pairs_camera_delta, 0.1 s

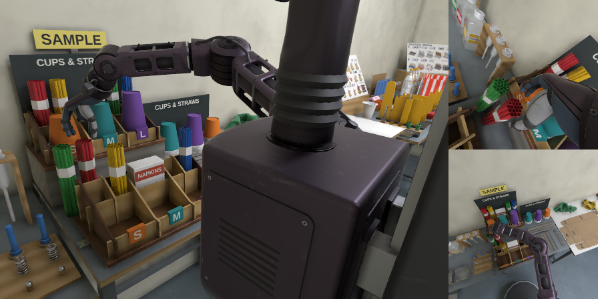R -355 -41 713, -5 92 39, -96 -15 24, 53, tips 12 6 104, 20 72 106, 5 72 105, -9 33 56, -18 33 50. Base. Camera 452, 5 -92 -39

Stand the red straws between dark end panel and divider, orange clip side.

position x=+0 y=+8 z=+4 rotation rx=+0.4 ry=-0.1 rz=+0.2 grip=-7 thumb thumb_x=+0 thumb_y=+5 thumb_z=+0 index index_x=+0 index_y=-4 index_z=+0 middle middle_x=+0 middle_y=-5 middle_z=+0 ring ring_x=+0 ring_y=+0 ring_z=+0 little little_x=+1 little_y=+0 little_z=+0 | base forward=+0 left=+0 turn_left=+0.0
